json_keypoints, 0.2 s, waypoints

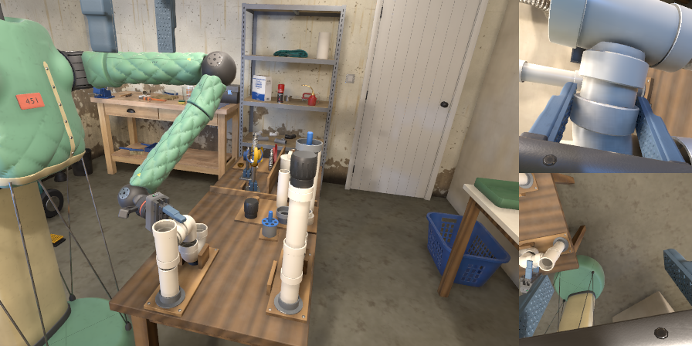R 758 -464 659, 0 0 -100, 0 -100 0, 110. L 626 -126 191, 90 -41 -14, -13 4 -99, 56. Base. Camera 945 -785 655, -15 91 -38, 98 18 5
{"right": {"points": [757.8, -464.3, 779.1, 757.6, -399.0, 659.2, 757.6, -529.0, 658.9]}, "left": {"points": [517.5, -76.7, 208.1, 620.8, -124.1, 153.7, 630.9, -127.2, 229.2]}, "base": [0.0, 0.0, 0.000]}

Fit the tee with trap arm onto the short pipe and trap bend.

{"right": {"points": [758.4, -463.7, 778.8, 758.3, -398.5, 658.9, 758.3, -528.5, 658.7]}, "left": {"points": [517.8, -77.9, 196.3, 621.6, -125.0, 146.2, 630.6, -128.3, 211.8]}}
